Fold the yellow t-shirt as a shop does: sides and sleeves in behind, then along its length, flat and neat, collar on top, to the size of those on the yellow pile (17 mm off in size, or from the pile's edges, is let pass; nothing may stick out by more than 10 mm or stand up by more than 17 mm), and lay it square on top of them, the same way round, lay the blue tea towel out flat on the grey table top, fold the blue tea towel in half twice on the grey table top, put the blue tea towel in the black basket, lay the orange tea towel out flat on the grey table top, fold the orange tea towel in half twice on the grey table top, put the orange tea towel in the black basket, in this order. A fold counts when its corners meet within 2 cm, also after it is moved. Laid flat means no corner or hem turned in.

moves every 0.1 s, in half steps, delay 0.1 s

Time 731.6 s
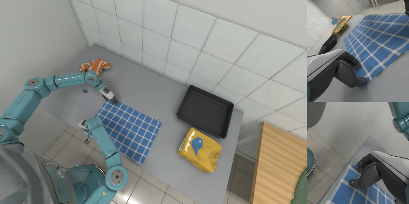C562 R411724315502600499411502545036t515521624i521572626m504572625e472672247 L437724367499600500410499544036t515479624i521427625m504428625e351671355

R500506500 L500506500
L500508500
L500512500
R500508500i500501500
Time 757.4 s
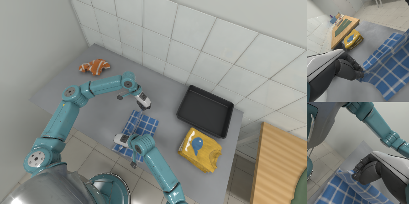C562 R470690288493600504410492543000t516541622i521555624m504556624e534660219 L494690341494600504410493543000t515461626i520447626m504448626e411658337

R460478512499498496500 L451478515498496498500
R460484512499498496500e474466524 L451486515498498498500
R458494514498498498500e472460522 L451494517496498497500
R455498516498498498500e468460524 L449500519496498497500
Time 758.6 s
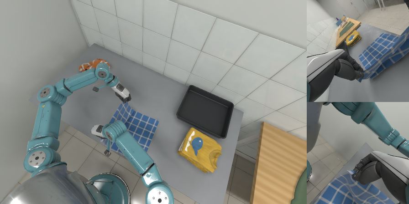C562 R445687296500600500408500539000t516541622i521555624m504556624e514644234 L467688351500600500408500540000t515462626i520447626m504448626e384659336

L500500500
hold
hold
hold
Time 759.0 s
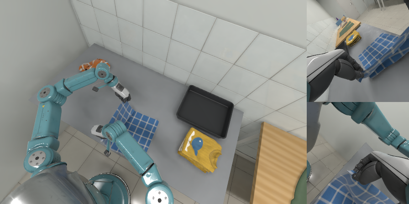C562 R445688296500600500408500539000t516541622i521555624m504556624e514644234 L466688351500600500408500540000t515462626i520447626m504448626e383659336

hold
hold
hold
R502502500 L502502498
R504504499 L504504499
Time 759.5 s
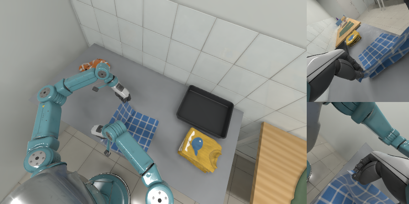C562 R445688296500600500408500539000t516541622i521555624m504556624e514644234 L466688351500600500408500540000t515462626i520447626m504448626e383659336

R508508497502500502500 L508508497502500502500
R513512494501500504500 L515512494501498504500
R520516491503500507500 L522518491503498507500
R524520491503500507500 L524522487503500507500
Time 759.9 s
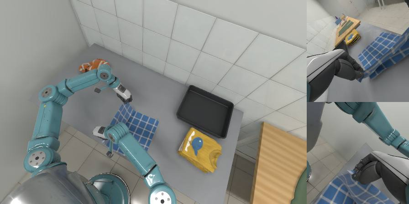C562 R447690295498600501408497539000t516541622i521555624m504556624e516645233 L469690350498600501408497539000t515462626i520447626m504448626e385659336

R528526488503500508500 L528524486503500508500
R530528488504498511500 L530526486505498509500
R530528486504498511500 L534528487505498509500
R530526486503500508500 L535526485504500511500
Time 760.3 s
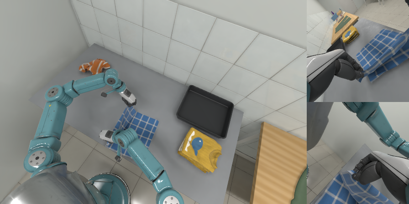C562 R453695292491599504408490539000t516541622i521555624m504556624e524652229 L475695347491600504408490538000t515461625i520447626m504448626e391660337

R530526486503500508500 L533526485504500511500
R532526487505498509500e531530470 L533526485505498509500
R532526487504500511500e529530470 L532526487505498509500
R532526487502500510500 L532526487505500509500
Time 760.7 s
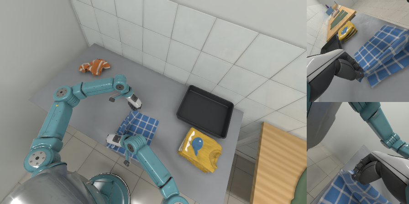C562 R459701290484598507409482538000t516541622i521555624m504556624e531659223 L482701344484598507409482537000t515461625i520447626m504448626e399661338

R532526487503500508500 L535526485505500509500
R532524487505500509500 L535526485502498510500e543500496
R532524487504500511500 L533526485502500510500e545496497
R534526487504498511500 L532524487505500509500
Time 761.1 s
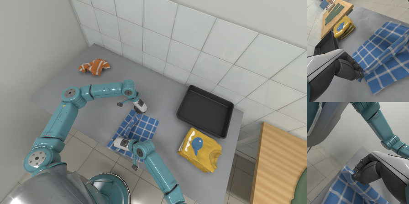C562 R466706287477597510411475537000t516541622i521555624m504556624e536666216 L488706341476597509410475536000t515461625i520447626m504448626e409662337

R534526487504498511500 L534524487507500509500
R532524487504500511500 L535524485504500511500
R533524485502500510500 L535524485504500511500
R535526485502500510500 L534524487504500511500
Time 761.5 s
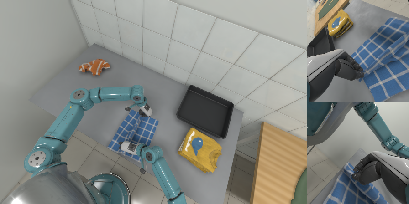C562 R473711284469594513413466536000t516541622i521555624m504556624e539675209 L495711338469594512413466535000t515461625i520447626m504448626e419662335

R534526487505500509500 L534524487505500509500
R534524487505500509500e507526469 L535524485505500509500
R532522487502500510500e504522470 L532522487505500509500
R530520488502500510500 L528520488505500509500
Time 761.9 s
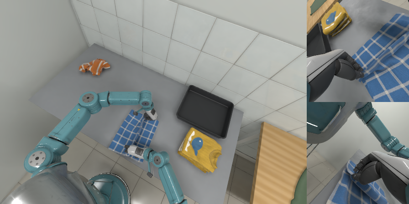C562 R479716281463592516415460535000t516541622i521555624m504556624e541682202 L502716335463592515415460534000t515461625i520447626m504448626e430663332

R522516491503500507500 L524516491503500508500
R517512492503500505500 L519512493
R511506496 L513506496502500502500
R507504497500500502500 L507504497
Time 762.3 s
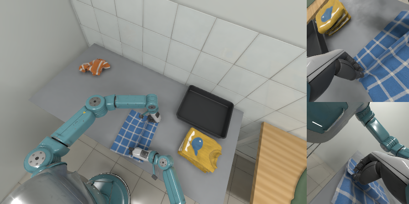C562 R484719279457589518418454533000t516541622i521555624m504556624e541686197 L507719333458589517417454533000t515461625i520447626m504448626e438664328

hold
R502502500
hold
hold
hold
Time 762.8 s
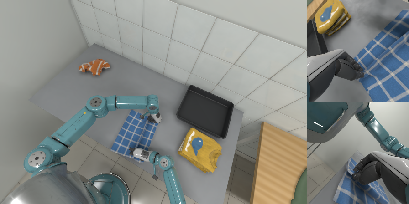C562 R485720279457588518418453534000t516541622i521555624m504556624e541687196 L508720333457589518418454533000t515461625i520447626m504448626e439664327

L500500500500500502500
hold
R498500502 L500500500
hold
R500500500
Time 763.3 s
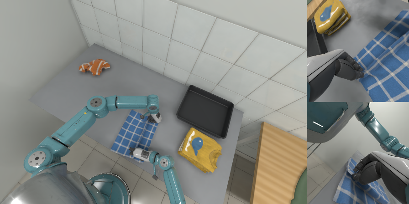C562 R485720279457589518418453534000t516541622i521555624m504556624e541687197 L508720333457588517418453533000t515461625i520447626m504448626e440664327

hold
hold
hold
R506500503 L505500505
R511498506 L511498510
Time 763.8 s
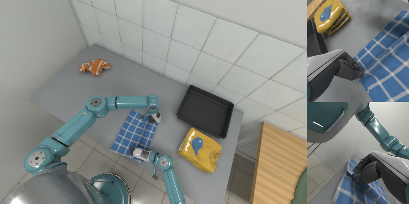C562 R485720279457589518418453534000t516541622i522555624m504556624e541687197 L508720333457588517418453533000t515461625i520447626m504448626e440664327

R514500504 L513500506
R512502500 L512502500
R510508498 L512508498
R508512497 L510512498
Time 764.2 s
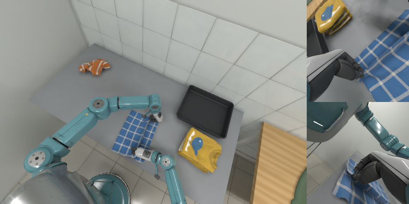C562 R487720280457589518418453534000t516541622i521555624m504556624e541687197 L510720334457588517418453533000t515461625i520447626m504448626e442664325

R505508497 L507510497502502500500
hold
R500500500
hold
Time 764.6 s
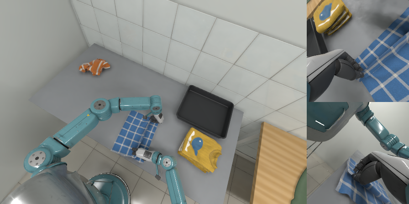C562 R488721279457589518418453534000t516541622i521555624m504556624e541688196 L511722334457588518418453534000t515461625i520447626m504448626e444665324

hold
hold
hold
L500498502
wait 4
Rt501509497i499494498m500498499 Lt502482493i500511495m500505497
Rt500497500i499504500m500506501 Lt501496497i501498499m500495499
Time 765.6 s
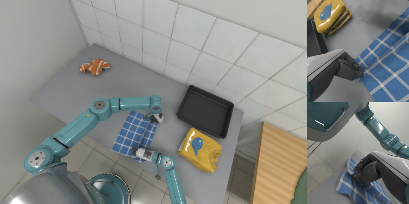C562 R488721279457589518418453534000t516541622i522555624m504556624e541688196 L511721334457588518418453533000t515461625i520447626m504448626e444665324

Rt500483502i500515501m500516501 Lt501514499i501484500m500483500
Rt500477502i500520501m500519501 Lt500521499i500478499m500480500
Lt500522500i500479499m500484499
Lt500513500i500489499m500490499
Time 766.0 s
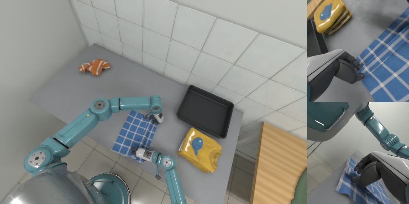C562 R488721279457589518418453534016t515533624i521563625m504566625e541688196 L511721334457588518418453533012t515465624i522439626m504438626e444665324

Rt500493500 Lt500505500m500495500
Rt500494500 Lt500501500
Rt500493500
Li499498501
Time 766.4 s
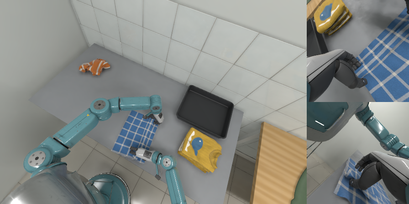C562 R488721279457589518418453534040t515521624i521576625m504576625e541688196 L511721334457588518418453533043t515483624i521425625m504425625e444665324

Rt500493501
L500502500
hold
R500506498500500502500t499493501
Li500497500
R502506500
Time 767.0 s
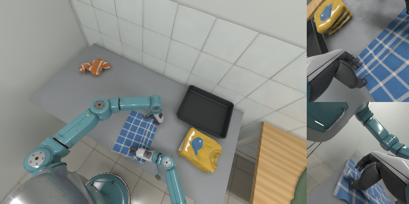C562 R488721279457588518418453533042t515519624i521576625m504576625e541688196 L511721334457588518418453534042t515482624i521425625m504425625e444665324

R502506500500500500500
Li501497500m501499500
Rt500493500
hold
Rt500492500 Lm500499500
Rt500492501 Li500497501
hold
Lm499499500
hold
Lm499500500
hold
